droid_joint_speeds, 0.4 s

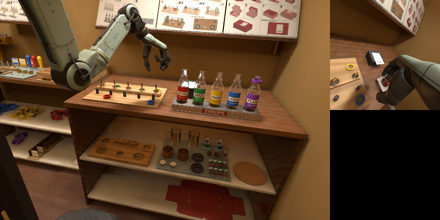R joints -12 6 123 -21 -95 26, 570 47 210, 3 -2 -100, 93 -37 4, 52, tips 19 21 149, 31 92 150, 8 92 150, -13 48 79. Torso joints 787. Base. Camera -76 -617 439, 66 60 -45, 69 -72 4

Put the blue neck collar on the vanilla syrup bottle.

[-0.10, -0.26, -0.38, -0.05, 0.57, 0.29, 0.55, 0.000, 0.000, 0.000, 0.000, 0.000, 0.000, 0.000, 0.000, 0.000, 0.000, 0.000, 0.000, 0.000, 0.000, 0.000, 0.000]
